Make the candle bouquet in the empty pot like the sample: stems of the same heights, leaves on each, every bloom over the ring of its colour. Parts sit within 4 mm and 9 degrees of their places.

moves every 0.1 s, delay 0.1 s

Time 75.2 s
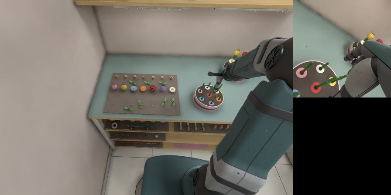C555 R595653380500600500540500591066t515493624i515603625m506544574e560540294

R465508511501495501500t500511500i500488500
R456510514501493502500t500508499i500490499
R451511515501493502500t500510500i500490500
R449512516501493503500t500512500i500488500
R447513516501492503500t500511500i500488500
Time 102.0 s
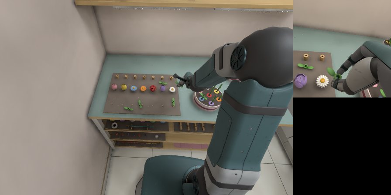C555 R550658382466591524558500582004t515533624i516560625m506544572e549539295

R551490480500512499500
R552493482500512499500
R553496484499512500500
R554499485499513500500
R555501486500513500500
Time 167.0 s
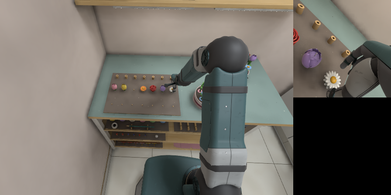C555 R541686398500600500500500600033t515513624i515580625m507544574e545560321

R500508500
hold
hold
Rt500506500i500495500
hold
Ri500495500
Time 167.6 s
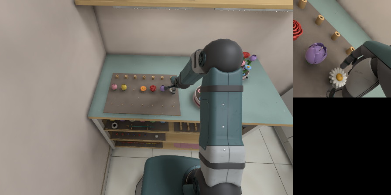C555 R541689398500600500500500600030t515516624i515578625m507544574e545561322

Rt500504500i500495500
Rt500504500i500495500
Ri500495500
Rt500501500i500498500
Rm500500498
R501495500
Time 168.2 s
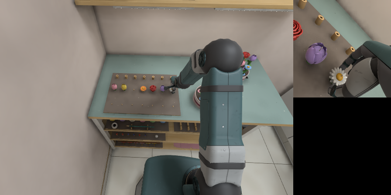C555 R541689398500600500500500600024t515519625i515573626m507544574e545561322

R502486501t501504499i501497499m500500498
R509477505500502500500
R520471511500504500500
R530470516500506500500
R536471517500507500500
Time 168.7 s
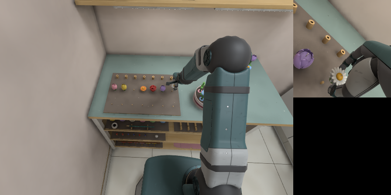C555 R547678401500600500504500600023t515520624i515573625m507544572e548556317

R540473515500507500500
R543474512500508500500
R546476507500508500500
R548479502500508500500
R549482497500508500500
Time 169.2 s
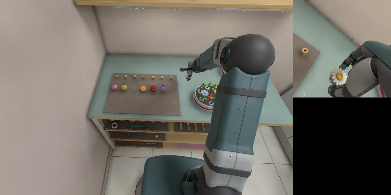C555 R569664407500600500519500598023t515520624i515573625m507544572e556553313

R550486492500509500500
R549491486500509500500
R546495481500509500500
R539498480500508500500
R530499483500506499500
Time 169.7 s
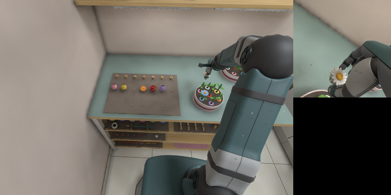C555 R593659401500600500535500594023t515520624i515573625m507544572e564550308

R519500489
R509500495500501500500
R503500499500501500500
hold
hold
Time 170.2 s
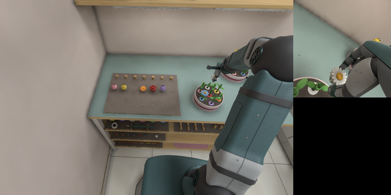C555 R600659397500600500539500592023t515520624i515573625m507544572e566550307

R495503497500499500500
R491507494
R491508494500499500500
R495508496
R498508499
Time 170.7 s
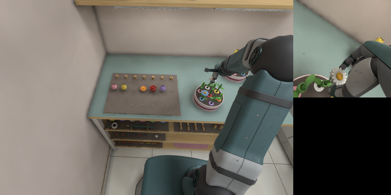C555 R597662395500600500538500593023t515520624i515573625m507544572e565550307

R499509500
R498508500500499500500
R498507500
R498504500
hold
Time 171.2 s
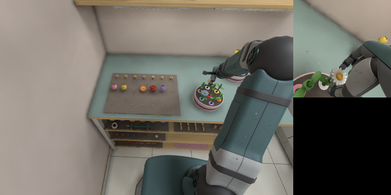C555 R596666395500600500537500593023t515520624i515573625m507544572e566551309

R500500500
hold
Rt500502500m500500499
Rt500501500i500499500
Rt500499500i500501500m500500501
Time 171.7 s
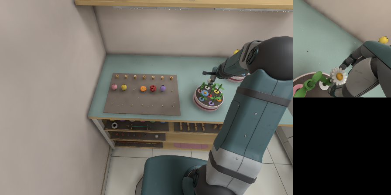C555 R596666395500600500537500593024t515520624i515573625m507544571e566551309

Rt500497500i500504500m500500501
Ri500503500
hold
R500498500i500501500m500500501
R500488500t500499500i500501500m500500502
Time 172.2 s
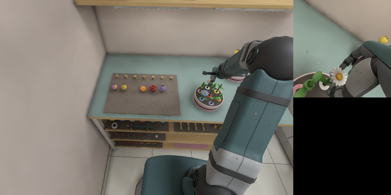C555 R596666395500600500537500593028t515517624i515576625m507544572e565551309

R496479500500499500500
R483479500500494498500
R468485501499489496500t500499500i500501500
R457494502499486495500
R453502502500485495500t500497500i500503500
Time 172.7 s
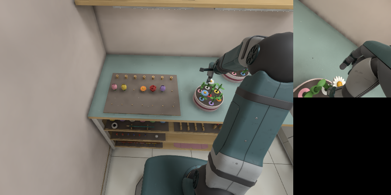C555 R585657395505600500524499597029t515516624i515578625m507544574e559546304

R452507503500484495500
R451509503500484495500
R450510502500484495500
R451510502501484495500
R451510501501484495500
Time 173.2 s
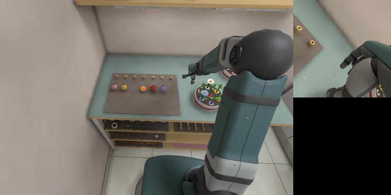C555 R560662397515599504493497600033t515514624i515580625m507544574e550546306

R451510501501484496500
R451510502501484496500
R451510502501484495500
R451510502502484495500
R451510501502485496500
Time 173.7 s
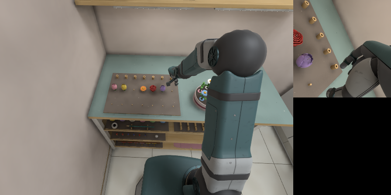C555 R535667398522597511464497593033t515514624i515580625m507544574e541549310

R451510500502485496500
R451510500502484495500
R450511501502484495500
R450511501503484495500
R451510500503485495500
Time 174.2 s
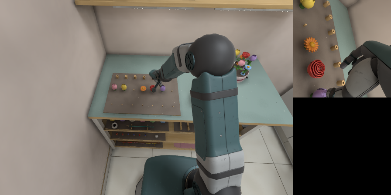C555 R509673399526594522438499578033t515514624i515580625m507544574e530554314

R453509500503486496500
R461508500503488497500
R472506500502492498500
R485503499501496499500
R494501499
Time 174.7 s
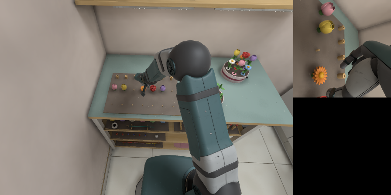C555 R493677400527591531425500566033t515514624i515580625m507544574e522558316

hold
R499500500500500500500
R500501500
R500506499
R500513499
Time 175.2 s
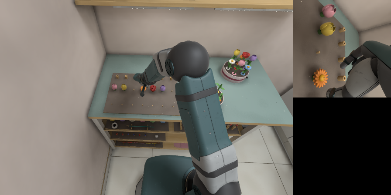C555 R492678400527591531424500565033t515514624i515580625m507544574e521559316

R500520500
R500524500
R501521500
R500516500
R500509500
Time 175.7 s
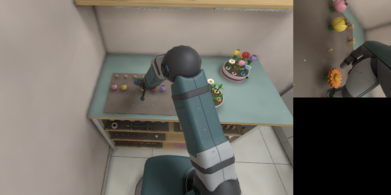C555 R492688400527591531424500565033t515514624i515580625m507544574e520566321

hold
hold
Rt500506500i500495500
hold
hold
Rt500504500i500496500
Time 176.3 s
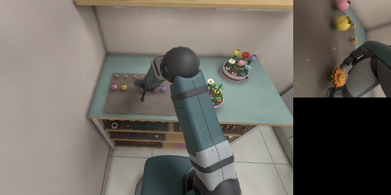C555 R492689400527591531424500565027t515518624i515576625m507544574e519566321

Rt500499500i500496500
Ri500499500
Rt500502500i500499500m500500499
Rm500500498
R500498500i500499500
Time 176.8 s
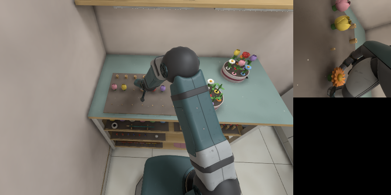C555 R492689400527591531424500565026t515518624i515574625m507544573e519566321

R501488499i500498500m500500498
R504477497i500497500
R514470492500502500500
R524467487500504500500t500503500
R533468483500505500500
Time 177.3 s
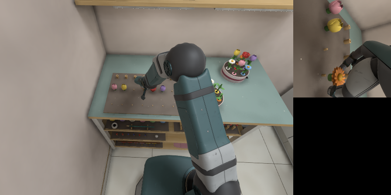C555 R496679397527591531426500567025t515519625i515574626m507544571e524556314

R539470480500506500500
R542472479499507500500
R544473480499508500500
R547475481500508500500
R548476482500509499500
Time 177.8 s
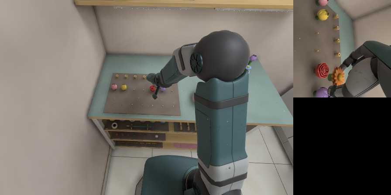C555 R516663386530591527434499576025t515519625i515574626m507544571e535542300

R549478483499510499500
R551480484499511500500
R552482486499511500500
R554484488500512499500
R555486489500512499500
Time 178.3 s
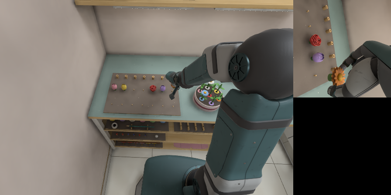C555 R542652377535592521450500587025t515519625i515574626m507544571e544535286

R556489490499513499500
R558492492499513500500
R559494494500514500500
R559497496500513499500
R559499498500513499500
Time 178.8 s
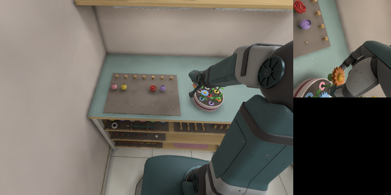C555 R570648372538592511472500596025t515519625i515574626m507544571e550533281

R559503500500513499500
R559506501500512499500
R557511502500511499500
R552515502500510500500
R538518501500507500500
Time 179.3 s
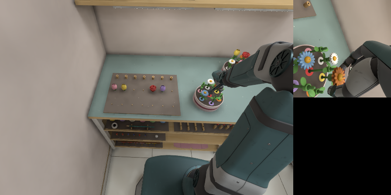C555 R599651372540591503493500600025t515519625i515574626m507544571e560537289

R523519501500504499500
R511513500
hold
hold
hold
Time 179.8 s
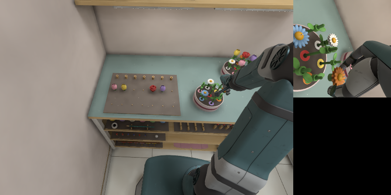C555 R608657372541591501498500600025t515519625i515574626m507544571e564540293

R500504500
R500509500
R500511500
R500511500
R500510500
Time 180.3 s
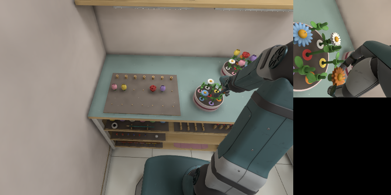C555 R608661372541591501498500600025t515519625i515574626m507544571e565542295

R500510500
R500510500
R499510499
hold
hold
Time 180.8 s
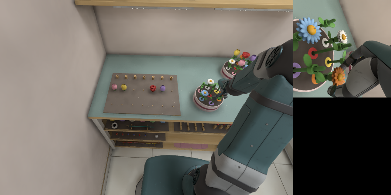C555 R607666372541591501498500600025t515519625i515574626m507544571e567544298

R500500500
hold
Rt499502500
Rt500501500i500499500
Rt500499500i500501500
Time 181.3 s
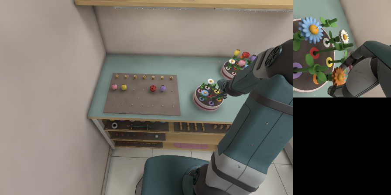C555 R607666372541591501498500600025t514519625i515574626m507544571e567544298

Rt501497500i500504500
Rt500496500i500504500
Rt500497500
Rt500499500m500500502
hold
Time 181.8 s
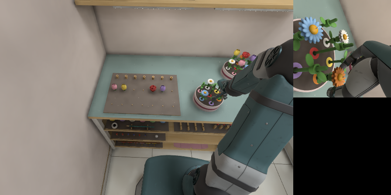C555 R607666372541591501498500600031t515515625i515578626m507544572e567544298

R500498500m500500502
R500488500m499500502
R499476500
R492466501500499501500
R483464503500498502500t500502500i500498500
R469475505501496503500t500501500i500499500
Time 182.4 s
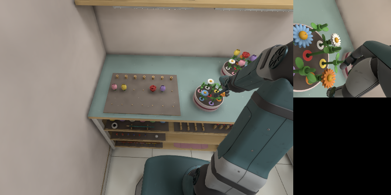C555 R605655373540592501498500600030t515515625i515578626m506543574e561538290

R457490508501494503500
R451502509500493504500
R448506509500493504500
R447508510500493505500
R447508510500493505500
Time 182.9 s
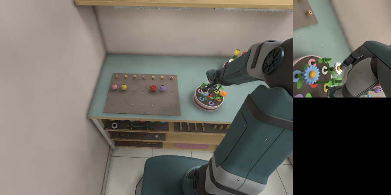C555 R582652377534594506486499599029t515516625i515577626m506543574e553537289

R447508510500493504500
R447508509500493504500
R446508509500493504500
R446508510500493504500
R446507510499493504500
